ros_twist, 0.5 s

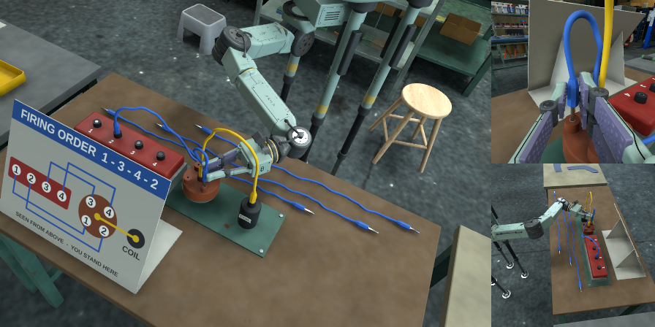R 718 522 1012, 99 8 -8, 8 -100 1, 15. Base. Camera 940 1063 1742, -33 -56 -76, -92 36 13

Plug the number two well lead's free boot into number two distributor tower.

twist: {linear: {x: 0.001, y: 0.000, z: -0.055}, angular: {x: 0.00, y: 0.00, z: 0.00}}
gripper: {position: 0.000}
cmd_vel: {linear: {x: 0.000, y: 0.000}, angular: {z: 0.000}}
